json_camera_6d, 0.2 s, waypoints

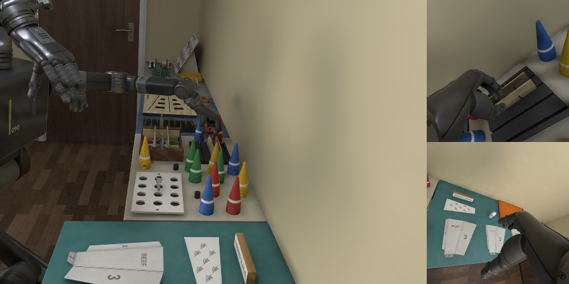R -312 -89 785, -10 92 38, 94 21 -26, 96, tips 15 -12 123, 21 106 124, 4 106 125, -13 107 122, -28 104 102. L -16 -29 1645, -3 92 38, -100 0 -8, 12, tips 15 -33 125, 23 -60 125, 7 -60 126, -10 -40 66, -21 -39 59. Base. Camera 680, 10 -92 -38
{"right": {"position": [-0.312, -0.089, 0.785], "rotation": [0.320, -0.331, 0.888, 0.942, 0.209, -0.262], "gripper": 0.096, "thumb": [0.015, -0.012, 0.123], "index": [0.021, 0.106, 0.124], "middle": [0.004, 0.106, 0.125], "ring": [-0.013, 0.107, 0.122], "little": [-0.028, 0.104, 0.102]}, "left": {"position": [-0.016, -0.029, 1.645], "rotation": [0.069, 0.386, -0.920, -0.997, -0.004, -0.077], "gripper": 0.012, "thumb": [0.015, -0.033, 0.125], "index": [0.023, -0.060, 0.125], "middle": [0.007, -0.060, 0.126], "ring": [-0.010, -0.040, 0.066], "little": [-0.021, -0.039, 0.059]}, "base": [0.000, 0.000, 0.000]}

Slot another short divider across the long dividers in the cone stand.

{"right": {"position": [-0.312, -0.088, 0.785], "rotation": [0.320, -0.331, 0.888, 0.942, 0.209, -0.261], "gripper": 0.096, "thumb": [0.015, -0.012, 0.123], "index": [0.021, 0.106, 0.124], "middle": [0.004, 0.106, 0.125], "ring": [-0.013, 0.107, 0.122], "little": [-0.028, 0.104, 0.102]}, "left": {"position": [-0.007, -0.026, 1.643], "rotation": [0.134, 0.384, -0.913, -0.990, 0.018, -0.137], "gripper": 0.012, "thumb": [0.014, -0.033, 0.125], "index": [0.023, -0.060, 0.125], "middle": [0.007, -0.061, 0.126], "ring": [-0.010, -0.040, 0.066], "little": [-0.021, -0.040, 0.059]}, "base": [0.000, 0.000, 0.000]}
